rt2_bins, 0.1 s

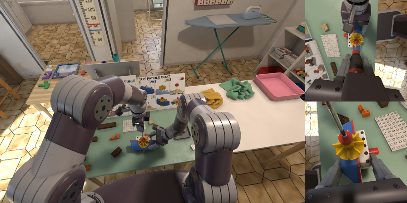R 383 -73 70, 13 66 -74, 98 -18 1, 69. L 383 -25 273, 0 0 -100, -95 30 0, 30. Base. Camera 18 -15 900, 63 -12 -77, -19 -98 0

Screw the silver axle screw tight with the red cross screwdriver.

0 128 128 128 128 128 128 94 128 128 128 128 127 84 199 128 128 128
